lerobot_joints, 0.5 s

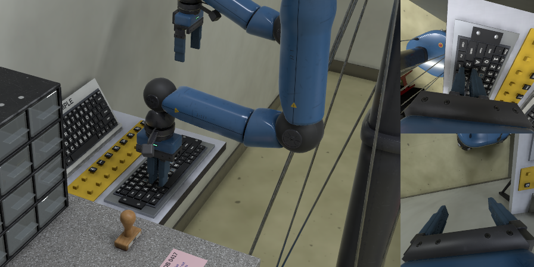R joints 6 14 97 0 -111 -6, 511 -260 146, 0 0 -100, 0 100 0, 94. L joints -1 -13 107 0 -94 -88, 358 209 36, 0 0 -100, 100 1 0, 16. Torso joints 831. Base. Camera -233 1360 952, 33 -79 -52, -91 -42 5
{"right_j1.pos": 5.8, "right_j2.pos": 13.9, "right_j3.pos": 96.8, "right_j4.pos": 0.0, "right_j5.pos": -110.8, "right_j6.pos": -5.8, "right_grip.pos": 100, "left_j1.pos": -1.5, "left_j2.pos": -12.6, "left_j3.pos": 106.9, "left_j4.pos": 0.0, "left_j5.pos": -94.0, "left_j6.pos": -88.2, "left_grip.pos": 17, "t1.pos": 830.8, "forward.pos": 0.0, "left.pos": 0.0, "turn_left.pos": 0.0}

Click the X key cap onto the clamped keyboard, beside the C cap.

{"right_j1.pos": 5.8, "right_j2.pos": 13.9, "right_j3.pos": 96.8, "right_j4.pos": 0.0, "right_j5.pos": -110.8, "right_j6.pos": -5.8, "right_grip.pos": 100, "left_j1.pos": -1.4, "left_j2.pos": -12.5, "left_j3.pos": 105.4, "left_j4.pos": 0.0, "left_j5.pos": -92.7, "left_j6.pos": -88.0, "left_grip.pos": 15, "t1.pos": 830.8, "forward.pos": -0.1, "left.pos": 0.0, "turn_left.pos": 0.0}
